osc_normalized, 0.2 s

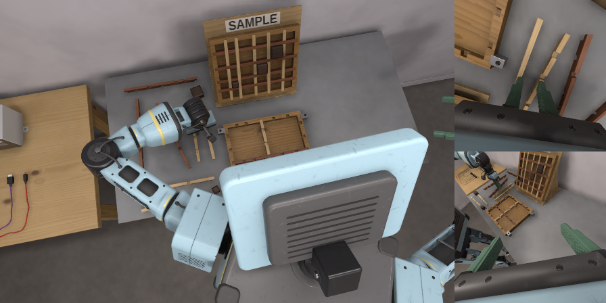R 531 -314 350, 5 82 -58, 100 -9 -3, 110. L 327 400 83, 0 1 -100, -65 76 1, 27. Base. Camera 59 201 1113, 21 7 -98, 32 -95 0

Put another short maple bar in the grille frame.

[0.000, 0.000, 0.000, 0.000, 0.000, 0.000, -1.00, -0.007, 0.177, -0.090, -0.004, -0.001, -0.206, 0.51, 0.000, 0.000, 0.000]
